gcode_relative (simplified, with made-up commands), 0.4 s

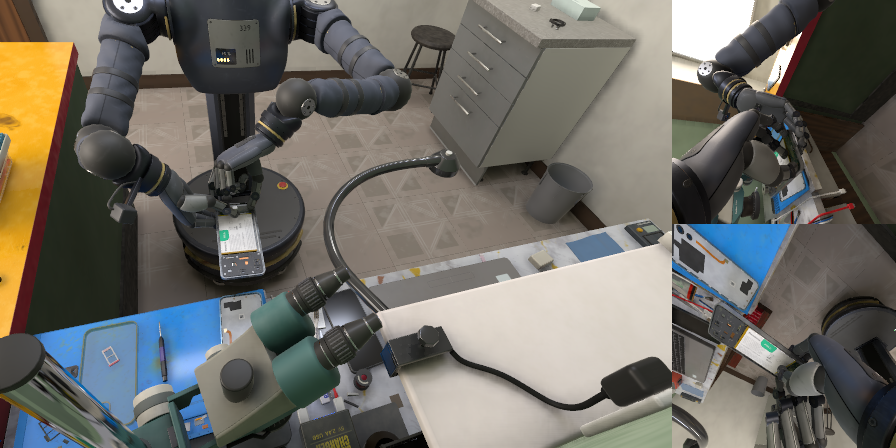R 610 -79 891, 7 99 -14, -5 -14 -99, 3, tips 20 55 118, 22 70 129, 5 76 125, -8 79 116, -30 64 111. L 595 -73 891, 48 -10 -87, 4 99 -9, 25, tips 15 -22 124, 21 -82 125, 6 -43 74, -10 -40 66, -21 -39 60. Camera 1109 -124 1427, -59 31 -74, 31 94 14

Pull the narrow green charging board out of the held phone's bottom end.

T1 G91 G1 X0.0 Y0.0 Z0.0 A0.0 B0.0 C0.0 S0.0
T2 G91 G1 X0.5 Y0.0 Z-4.8 A0.6 B-0.2 C-0.5 S24.9
